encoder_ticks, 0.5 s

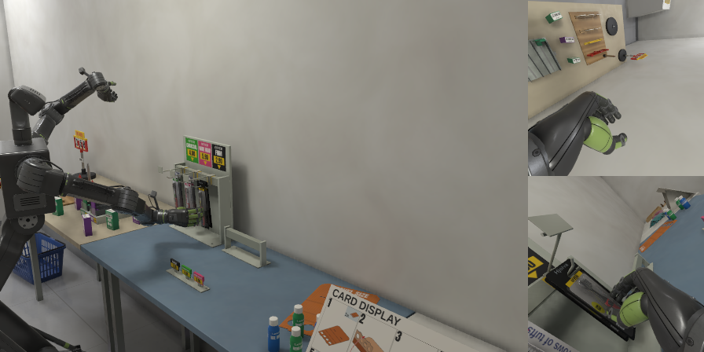R joints 67 3 -112 59 -11 -91 -153, 673 -71 158, 99 17 -2, 17 -98 7, 16, tips 15 30 124, 21 62 126, 4 61 126, -13 55 122, -27 57 109. L joints 135 61 -96 96 40 -115 -151, 458 533 647, 71 69 15, 30 -48 83, 28, tips 15 -25 124, 21 -68 125, 4 -68 125, -13 -69 121, -27 -70 110. Torso joints 444. Base. Camera -7 -2064 863, 43 86 -26, 89 -45 -1
2815,2083,772,2720,1925,1013,307,16,15,30,124,21,62,126,4,61,126,-13,55,122,-27,57,109,3585,2747,961,3143,2499,740,334,28,15,-25,124,21,-68,125,4,-68,125,-13,-69,121,-27,-70,110,444,0,0,2048

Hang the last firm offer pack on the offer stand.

2815,2084,772,2720,1925,1013,308,26,15,24,125,21,68,126,4,67,126,-12,62,122,-27,64,109,3585,2746,961,3143,2499,740,333,28,15,-25,124,21,-69,125,4,-68,125,-13,-69,121,-27,-71,110,444,0,0,2048
